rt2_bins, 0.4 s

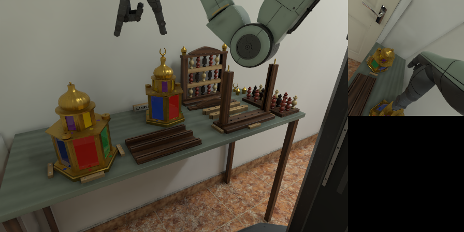R 436 -399 381, -3 -17 -98, 99 -15 -1, 83, tips 20 -13 147, 20 125 148, 8 53 90, -13 49 80. Base. Camera 578 274 423, -31 -85 -43, -94 35 -1

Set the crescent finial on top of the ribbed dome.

0 128 127 128 127 128 128 72 128 128 128 128 128 128 128 128 128 128 128 128 58 131 109
